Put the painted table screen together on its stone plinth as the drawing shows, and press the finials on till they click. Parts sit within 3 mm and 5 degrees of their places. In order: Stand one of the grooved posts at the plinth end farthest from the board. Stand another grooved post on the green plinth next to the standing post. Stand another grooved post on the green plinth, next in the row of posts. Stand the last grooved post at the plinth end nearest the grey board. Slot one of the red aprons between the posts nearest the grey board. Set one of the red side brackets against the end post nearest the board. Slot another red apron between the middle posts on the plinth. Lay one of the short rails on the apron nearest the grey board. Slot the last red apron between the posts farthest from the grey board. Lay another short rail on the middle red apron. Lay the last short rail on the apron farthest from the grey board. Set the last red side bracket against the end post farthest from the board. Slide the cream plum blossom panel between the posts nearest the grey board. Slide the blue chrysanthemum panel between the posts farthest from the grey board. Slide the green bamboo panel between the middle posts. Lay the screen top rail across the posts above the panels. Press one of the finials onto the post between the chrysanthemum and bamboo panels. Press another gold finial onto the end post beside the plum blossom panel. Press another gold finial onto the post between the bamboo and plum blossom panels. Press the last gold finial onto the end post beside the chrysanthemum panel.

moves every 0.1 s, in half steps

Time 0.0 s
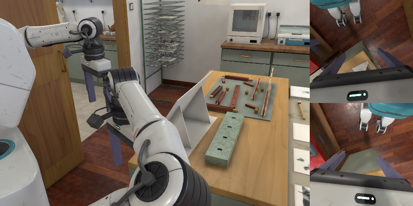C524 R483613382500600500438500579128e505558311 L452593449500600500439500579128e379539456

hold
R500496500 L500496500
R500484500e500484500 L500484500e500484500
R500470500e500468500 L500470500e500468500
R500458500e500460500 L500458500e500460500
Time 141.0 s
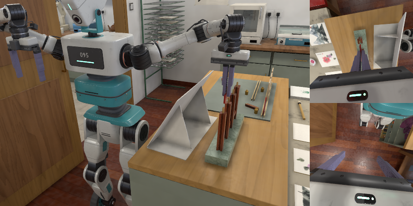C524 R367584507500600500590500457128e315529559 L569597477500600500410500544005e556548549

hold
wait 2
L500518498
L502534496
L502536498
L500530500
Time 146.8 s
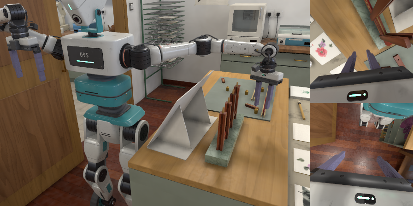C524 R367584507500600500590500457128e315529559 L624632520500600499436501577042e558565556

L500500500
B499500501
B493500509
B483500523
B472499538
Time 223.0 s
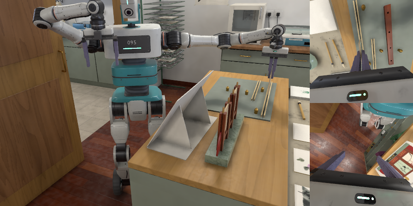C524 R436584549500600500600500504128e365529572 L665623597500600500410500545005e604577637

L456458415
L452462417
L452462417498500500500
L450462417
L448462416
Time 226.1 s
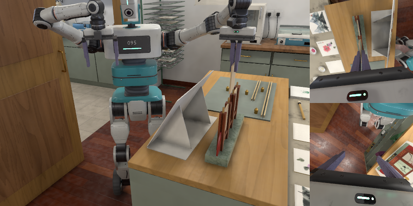C524 R436584549500600500600500504128e365529572 L581581502500600500410500545005e573543571

hold
L502518500
L502536500
L502540500
L500532500
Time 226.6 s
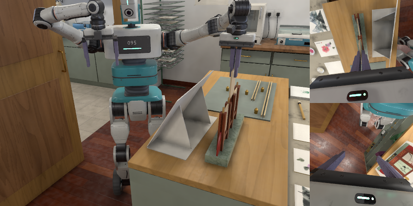C524 R436584549500600500600500504128e365529572 L582588502500600500410500545005e577546573

L498524500
L500516500
L500514500
L500512500
L500506500
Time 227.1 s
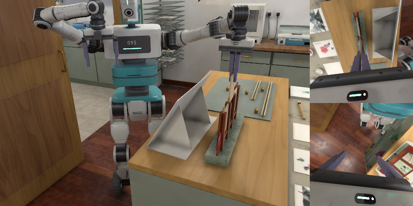C524 R436584549500600500600500504128e365529572 L581592502500600500411500545005e579548574

hold
L500500500
hold
L500506500
L500538500
L500570500
L500588500e525532513
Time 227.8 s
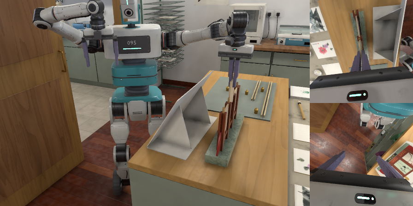C524 R436584549500600500600500504128e365529572 L581600502500600500411500545005e582552575

L500588500e521530510
L500580500500500502500
L500570500500498502517
L500544500
L500518500500500500500
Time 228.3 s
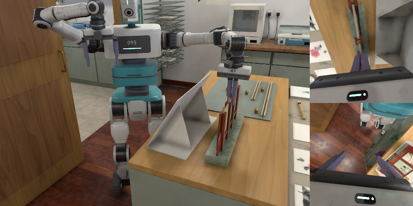C524 R436584549500600500600500504128e365529572 L581619502499600500410499544005e586560577

L500504500
hold
hold
hold
hold
L500464500
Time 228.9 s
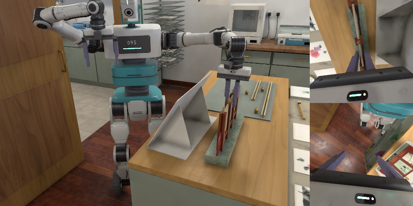C524 R436584549500600500600500504128e365529572 L581620502500600500410499544022e586560577

L502426502500500500532
L506404505
L515402512
L536418526
L556442542
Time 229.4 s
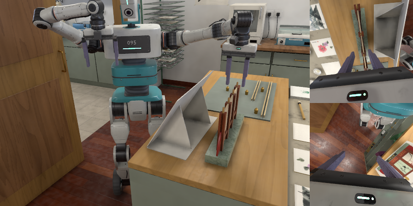C524 R436584549500600500600500504128e365529572 L587596507500600500410500544054e584551577

L571478555500498500500
L576508562
L576526566502498498500
L572530567502496498500
L567532573
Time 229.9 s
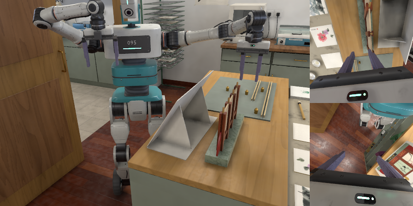C524 R436584549500600500600500504128e365529572 L605599522500600500409500542054e595555593

L563534577500498500500
L556538580500498500500
L550540581
L544540585502498500500
L538542586502496500500
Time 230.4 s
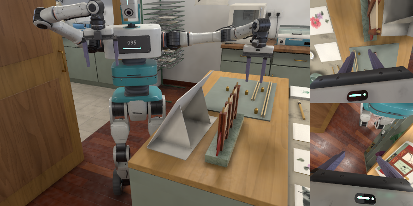C524 R436584549500600500600500504128e365529572 L622610547500600500408500540054e604565614

L531544588
L529546589500498500500
L523548589
L517548590500498500500e490546579
L513548590
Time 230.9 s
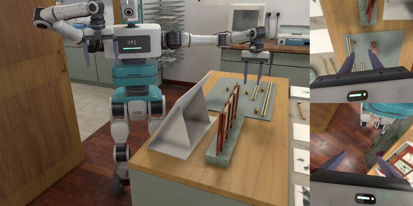C524 R436584549500600500600500504128e365529572 L628623572501600499408501538054e604576638

L507552589502498502500e480530580
L505552591e475504586
L503548591500498500500e469490591
L499548590500498500500
L495548590
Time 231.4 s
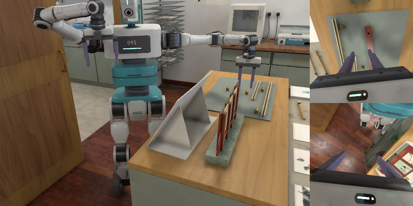C524 R436584549500600500600500504128e365529572 L629636595500600500407500537054e596579662

L493550590500496500500e455516572
L491548586e453518564
L491540567e461512548
L491528549e471508533
L495518532
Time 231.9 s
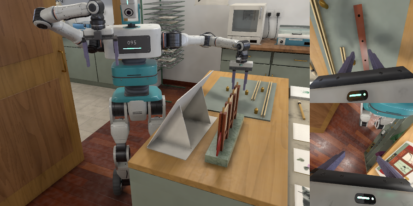C524 R436584549500600500600500504128e365529572 L626648616501600500406501535054e584583678

L496510516
L497506508
L499502506
hold
L500500500
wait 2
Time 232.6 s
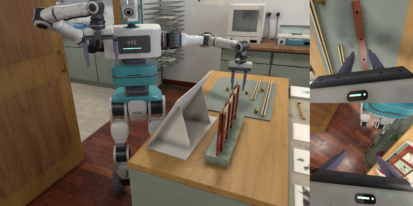C524 R436584549500600500600500504128e365529572 L626649618500600500406501535054e583583679

L494522501
L490544503502500502500
L494550503e496514502
L498544500500500500460e496518500
L500528500500500500460e498510500
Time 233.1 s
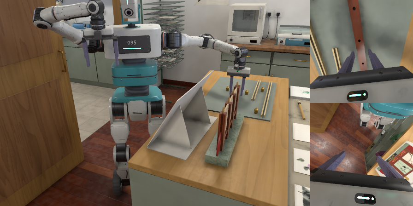C524 R436584549500600500600500504128e365529572 L625659618499600500406499535054e582586679

L502512500500500500460
L500504500500500500460
L500500500500500500469
hold
hold
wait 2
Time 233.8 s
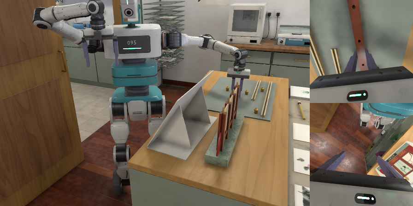C524 R436584549500600500600500504128e365529572 L625660618499600500406499535031e582586679

L501466494
L504434482
L513440449e534486465
L521466416e553496435
L522482398500502500500e556494423
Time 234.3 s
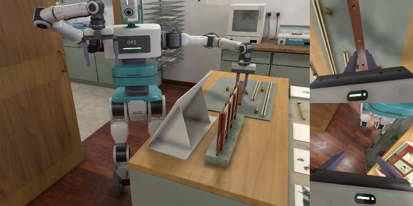C524 R436584549500600500600500504128e365529572 L628649605499600501406499535031e589583672

L518486397e553488417
L512482397498502498500e544480420
L508478396498504498500e539480415
L502476398e533480413
L498472397e527478410
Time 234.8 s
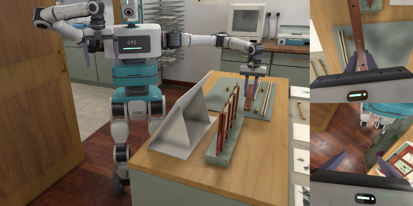C524 R436584549500600500600500504128e365529572 L630644579499600501407499537031e602578648

L492470401500502500500
L488466402
L482464404498504498500
L475462405
L471458407
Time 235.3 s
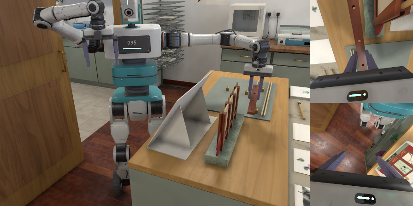C524 R436584549500600500600500504128e365529572 L625634549500600501408500539031e605571623

L467456410500502500500
L462454414e484470420
L458452415498502500500e479468426
L454450419498504500500e474466423
L451448423e469474427
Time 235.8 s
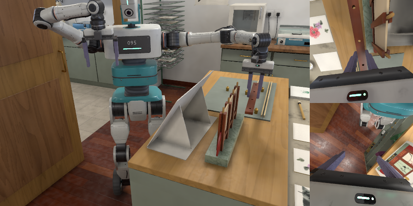C524 R436585549500600500600500504128e365530572 L614621526500600501409499542031e600563600

L449446425e463470424
L447448428500502498500e457470427
L443446430
L440446434500502500500
L442448438
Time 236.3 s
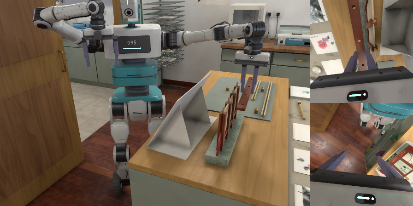C524 R436584549500600500600500504128e365529572 L599606506500600501410499543031e587555580

L445450444498502500500
L458462460
L472476475
L485486486500502500500
L491492491
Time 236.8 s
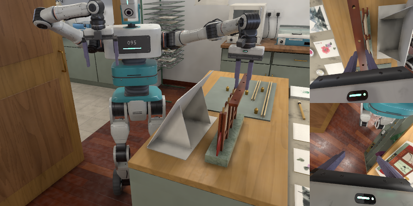C524 R436584549500600500600500504128e365529572 L590598498500600500410500544031e574550569

L494496495
hold
hold
hold
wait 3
L481506508
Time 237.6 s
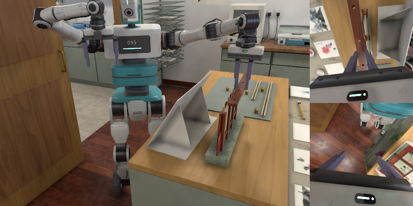C524 R436584549500600500600500504128e365529572 L589598497500600500410500544031e573550568

L464514518
L462522520
L468526517
L481524508
L494518501
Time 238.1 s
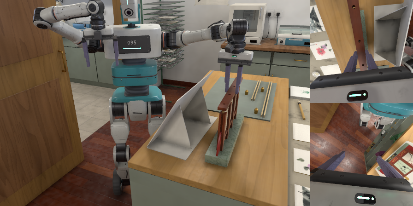C524 R436584549500600500600500504128e365529572 L581604501500600500410500544031e582553574

L500514500
L500510500
L500506500
hold
hold
hold
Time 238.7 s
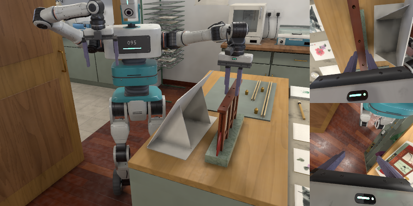C524 R436584549500600500600500504128e365529572 L581606501500600500410500544031e582554575

L500512500
L500524500500498500517
L500522500
L500512500
hold
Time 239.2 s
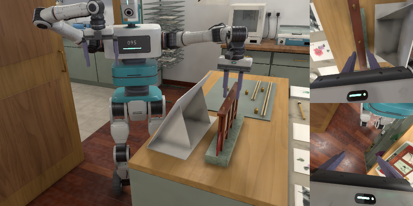C524 R436584549500600500600500504128e365529572 L581611501500600500410500544048e583556575

hold
hold
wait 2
L502462502
L509430507500498500481
L538442524500486500500
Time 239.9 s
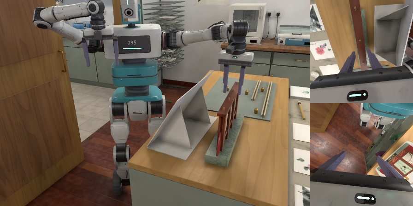C524 R436584549500600500600500504128e365529572 L582603502500600500410500543048e582553575

L568476545500474500500
L585502557500468500500
L588514561500466500500
L584518563500466500500e542512561
L582518565500466500500e538514562
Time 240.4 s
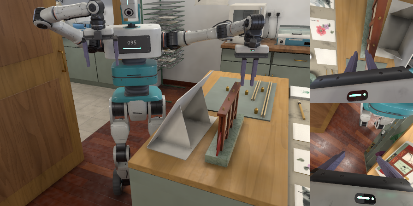C524 R436584549500600500600500504128e365529572 L603602517500600500401500515029e593554589

L580520568500466500500e534516558
L577522570500466498500
L575522572502466498500
L573522574502466500500
L571524577500466500500
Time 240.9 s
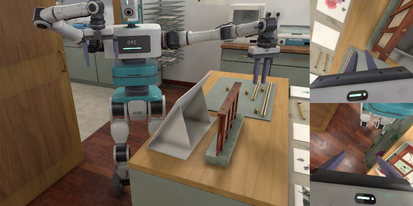C524 R436584549500600500600500504128e365529572 L625608536500600500402500482029e601560605

L568526579500466500500
L564528579500466500500
L562530581500466500500
L560530582500466498500
L558530584500466498500
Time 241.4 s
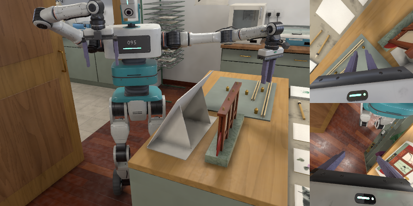C524 R436584549500600500600500504128e365529572 L643616559500600499413500451029e605568621

L554530586500466500500
L552532588502466500500
L549534589502466500500
L545536591500466500500e496530544
L543536593500466500500e494532544
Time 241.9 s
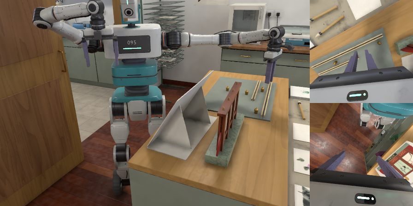C524 R436584549500600500600500504128e365529572 L656624581500600499431499427029e604575635

L541536591500468498500e494526540
L539536592502468498500e492520537
L537536592502468500500e489518533
L535538594500468500500e489518533
L531538594500468500500e489518529
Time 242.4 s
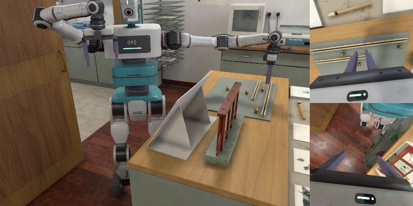C524 R436584549500600500600500504128e365529572 L667635609500600499460499408029e602581645

L529538595502470498500
L527538591502472498500
L520532576500476498500
L515522556500482500500
L509514535502488500500
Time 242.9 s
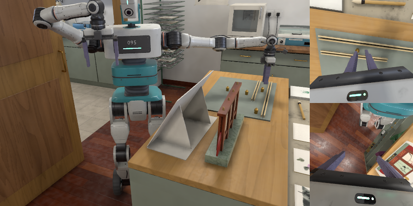C524 R436584549500600500600500504128e365529572 L673645632500600499484499401029e601583649

L506508519502492498500
L503504510
L501502506
hold
hold
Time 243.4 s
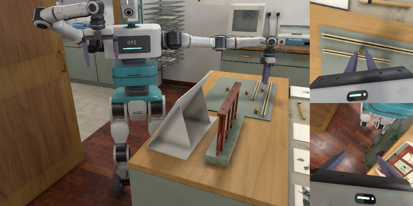C524 R436584549500600500600500504128e365529572 L674646635501600500488500401029e600583650

hold
L496518502500500500505
L491536505500500502500e491520507
L493542505e494524501
L498542502
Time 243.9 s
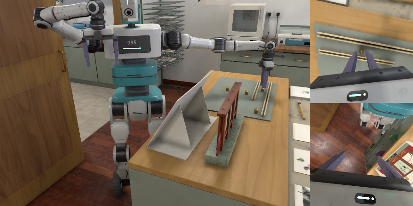C524 R436584549500600500600500504128e365529572 L673653635500600500488500401034e600586650

L500540500
L500534498
L500520498
hold
hold
L500500500500500500466
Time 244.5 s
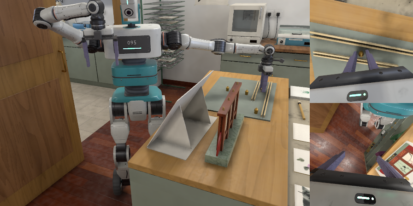C524 R436584549500600500600500504128e365529572 L673659635500600500487500401034e599589649

hold
hold
hold
hold
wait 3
L499464494
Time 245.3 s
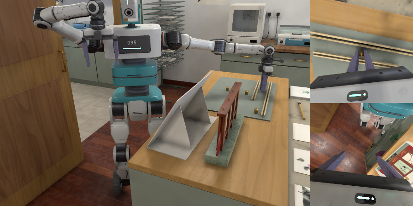C524 R436584549500600500600500504128e365529572 L673659635500600500487500401020e599589649

L496430483
L486432454500502500500
L477448425500504500500e503498494
L473460409500506500500
L469466404500506500500
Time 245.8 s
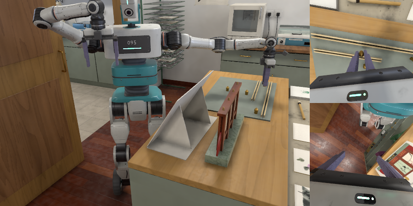C524 R436584549500600500600500504128e365529572 L669644620501600500485500401020e600586650

L467468404500506502500
L465468406498506502500e511490469
L465468406498504500500e511490467
L463466408500504500500e510486465
L459466407500506502500
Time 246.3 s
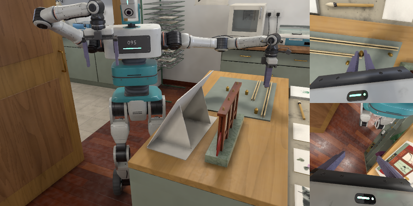C524 R436584549500600500600500504128e365529572 L660636597501600500480500402020e603582642

L457466409498506502500
L457468411498506500500
L455468411500506500500
L452466413500506500500
L452466413498506502500
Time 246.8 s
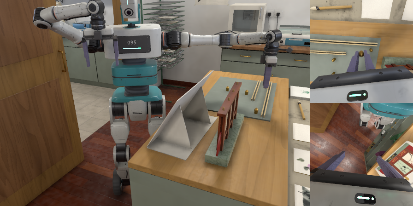C524 R436584549500600500600500504128e365529572 L647626569501600500474501403020e605573630

L450466415498506502500
L446466416500504500500
L444466418500504500500
L444466418498506500500
L442466420498506500500e485460444
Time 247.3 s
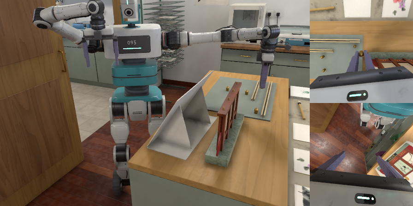C524 R436584549500600500600500504128e365529572 L632617546500600500469500405020e604564614

L440466422500506500500e482462438
L437464423500506500500e478466438
L435470425500506502500e474470437
L435468425498504500500e470470437
L433466427498506500500
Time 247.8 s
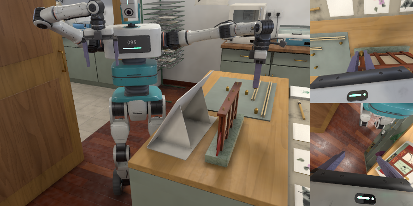C524 R436584549500600500600500504128e365529572 L614608525500600500465500406020e597554596

L431466429500506500500
L429468431500506500500
L426468432498506500500
L426468434498504500500
L424466436500504500500
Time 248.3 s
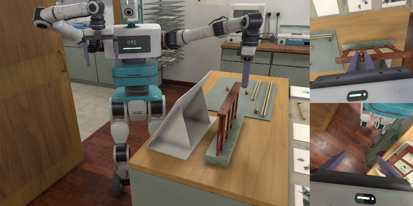C524 R436584549500600500600500504128e365529572 L594599505500600500460500408020e583548578

L424470436500506500500
L426484440500506500500
L433498449498506500500
L455514467
L481524484
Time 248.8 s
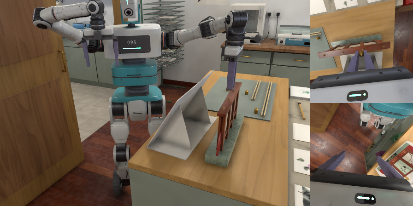C524 R436584549500600500600500504128e365529572 L576595492500600500455500411020e566547564

L497524494
L500516498
hold
hold
hold
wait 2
